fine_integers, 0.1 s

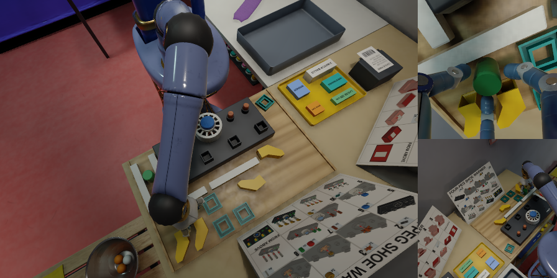R 583 -241 52, 0 0 -100, 81 58 0, 46, tips 0 -31 147, 27 16 147, -26 15 147. Base. Camera 670 -166 726, -37 14 -92, 48 87 -6
58317,-24076,5249,-14347,-27931,-28,4569,0,-3086,14664,2711,1554,14696,-2637,1520,14690,0,0,0

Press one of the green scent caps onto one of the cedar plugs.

58305,-24067,5269,-14353,-27937,-27,4091,0,-2786,14664,2411,1354,14696,-2337,1320,14690,-3,-3,-2
